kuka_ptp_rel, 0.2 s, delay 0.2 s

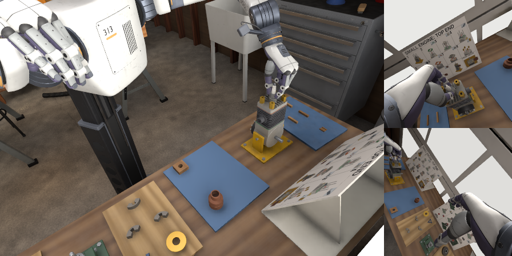R joints 51 117 2 129 -59 86 -145, 292 -344 495, 0 0 -100, 100 0 0, 96, tips 15 -12 123, 21 106 124, 4 106 125, -13 107 122, -28 104 102. L joints 97 41 -100 100 81 -47 40, 587 73 226, -10 -18 -98, -88 47 0, 5, tips 14 -33 124, 16 -60 125, 7 -45 63, -10 -42 56, -22 -42 50. Torso joints 800. Base. Camera 659 -577 668, -37 65 -67, 91 41 -10

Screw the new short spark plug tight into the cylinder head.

L: PTP_REL {A1 0.36, A2 -0.04, A3 -0.55, A4 1.28, A5 -3.79, A6 -0.83, A7 6.52}
L: GRIP(0.0)
L: SET_thumb({thumb_x -1.7, thumb_y 14.1, thumb_z 8.2})
L: SET_index({index_x -3.4, index_y -13.0, index_z 9.4})
